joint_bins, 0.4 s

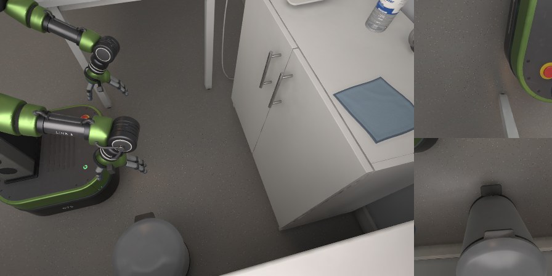R joints 15 3 70 -10 -112 -16, 373 -319 515, 0 0 -100, 100 0 0, 126, tips 0 -75 146, 12 74 147, -12 74 147. L joints -25 3 62 16 -102 23, 332 71 471, 0 0 -100, -100 0 0, 126, tips 0 75 145, 12 -74 147, -12 -74 147. Torso joints 502. Camera 571 -688 1304, 12 47 -87, 97 -24 1

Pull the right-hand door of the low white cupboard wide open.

128 128 128 128 128 128 255 128 128 128 128 128 128 128 128 128 128 128 129 128 127 128 255 128 128 128 128 128 128 128 128 128 99
